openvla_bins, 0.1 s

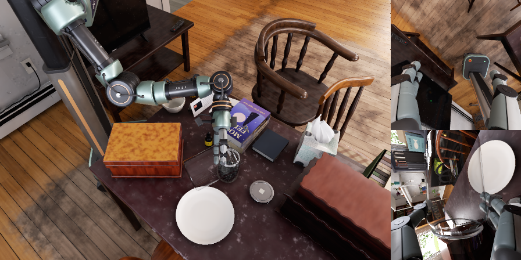R 79 90 781, -2 99 -11, 1 11 99, 90, tips 0 -54 145, 12 53 146, -12 54 146. L -124 -776 1242, 3 62 79, 11 78 -62, 126, tips 0 75 145, 12 -74 147, -12 -74 147. Camera 888, -4 -62 -79

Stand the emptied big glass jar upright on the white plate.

126 133 127 131 142 128 152 128 128 128 128 128 128 128 128 128 128 128 128 128 128 128 255 128 128 128 128 128 128 128 128 128
